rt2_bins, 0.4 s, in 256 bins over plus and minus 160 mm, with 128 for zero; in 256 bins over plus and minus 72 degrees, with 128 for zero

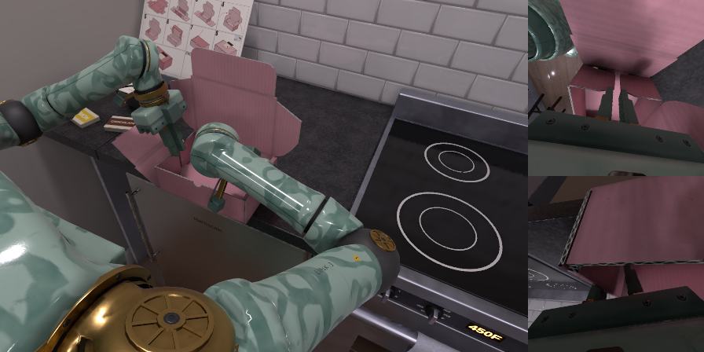R 515 -129 39, 59 -18 -79, 2 98 -20, 28. L 494 84 73, 2 -26 -97, 100 -4 3, 12. Base. Camera 33 -332 548, 67 28 -68, 42 -91 3

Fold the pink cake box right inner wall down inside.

0 128 128 128 128 128 128 219 128 128 128 128 128 128 224 128 128 128
